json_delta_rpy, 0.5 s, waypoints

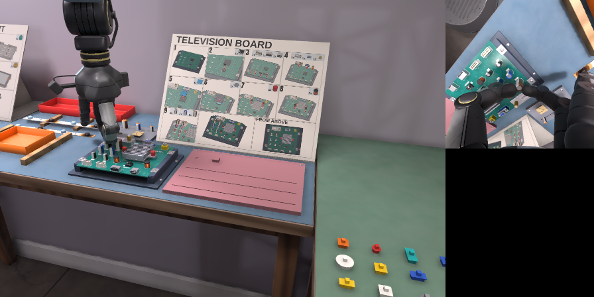R 663 -38 43, 1 0 -100, 77 63 1, 9, tips 0 -18 158, 30 117 164, 0 14 160, -30 118 163. Camera -27 -426 379, 89 14 -43, 16 -99 2

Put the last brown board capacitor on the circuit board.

{"arm": {"position": {"x": 0.0, "y": 0.0, "z": 0.2}, "grip": 0.08, "thumb": {"thumb_x": 0.0, "thumb_y": -1.9, "thumb_z": -0.2}, "index": {"index_x": 0.0, "index_y": 0.2, "index_z": -0.5}, "middle": {"middle_x": 0.0, "middle_y": 2.3, "middle_z": -0.4}, "ring": {"ring_x": 0.0, "ring_y": 1.0, "ring_z": -1.0}}}
